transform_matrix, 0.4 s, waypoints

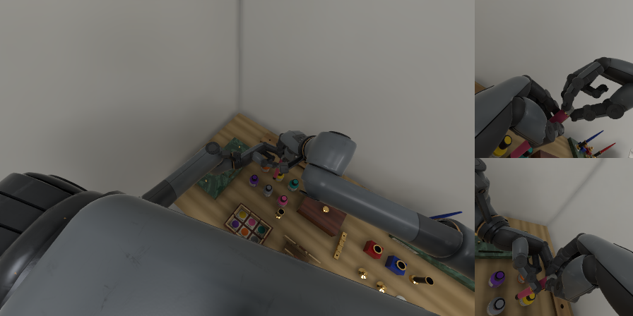R 437 -16 230, 1 0 -100, 85 53 1, 4, tips 16 38 123, 24 57 124, 6 58 124, -13 41 58. L 439 -13 191, -17 -99 -1, -99 17 -1, 8, tips 17 -33 123, 25 -59 124, 6 -58 124, -13 -42 57. Base. Head 20 60. Camera 113 22 729, 47 17 -87, 34 -94 0
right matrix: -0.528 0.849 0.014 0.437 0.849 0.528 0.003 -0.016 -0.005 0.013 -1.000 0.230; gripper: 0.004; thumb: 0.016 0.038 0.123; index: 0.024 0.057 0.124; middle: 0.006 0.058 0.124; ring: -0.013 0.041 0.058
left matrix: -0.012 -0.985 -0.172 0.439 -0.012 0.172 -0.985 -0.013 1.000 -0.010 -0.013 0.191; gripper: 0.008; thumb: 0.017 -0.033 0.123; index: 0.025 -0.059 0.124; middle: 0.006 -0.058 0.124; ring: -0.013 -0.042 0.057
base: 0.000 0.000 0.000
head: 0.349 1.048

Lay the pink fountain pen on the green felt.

right matrix: -0.343 0.939 0.014 0.436 0.939 0.343 0.002 -0.015 -0.003 0.014 -1.000 0.230; gripper: 0.000; thumb: 0.022 0.071 0.106; index: 0.023 0.041 0.116; middle: 0.006 0.041 0.115; ring: -0.013 0.043 0.056
left matrix: -0.014 -0.985 -0.171 0.439 -0.012 0.172 -0.985 -0.013 1.000 -0.012 -0.014 0.192; gripper: 0.000; thumb: 0.021 -0.063 0.110; index: 0.024 -0.043 0.117; middle: 0.006 -0.043 0.117
head: 0.347 1.046
